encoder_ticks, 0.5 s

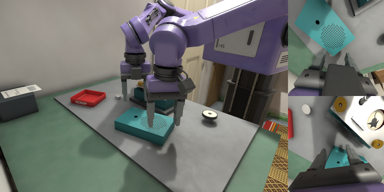R joints 105 2 59 53 -32 -90 4, 616 -21 78, 0 0 -100, -91 41 0, 62. L joints 115 16 44 68 -28 -79 -57, 620 148 77, 0 0 -100, -92 40 0, 62. Torso joints 723. Base. Camera 866 448 325, -47 -78 -42, -86 51 2
3238,2066,2716,2653,1679,1025,2097,62,3354,2225,2546,2820,1728,1145,1398,62,723,0,0,2048

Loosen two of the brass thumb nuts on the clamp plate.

3366,2159,2650,2843,1728,1074,2368,31,3431,2240,2606,2994,1694,1140,1295,31,722,0,0,2048
